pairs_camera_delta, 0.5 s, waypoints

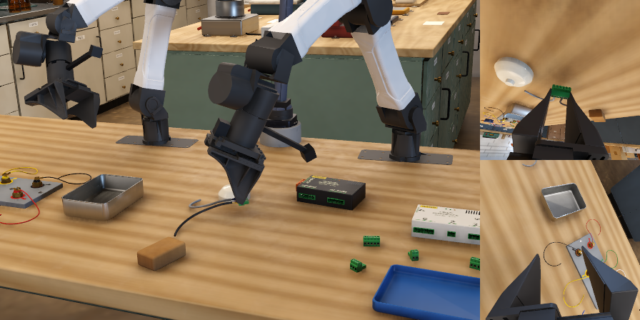R -335 -87 1417, 18 92 -35, -58 -19 -79, 75. L 1 62 1215, -42 88 22, 14 30 -94, 30. Camera 479, -4 -95 -32

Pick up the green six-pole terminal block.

R: position x=+0 y=+0 z=+0 | L: position x=-1 y=+13 z=+5 rotation rx=+0.0 ry=+0.7 rz=+0.2 grip=-10
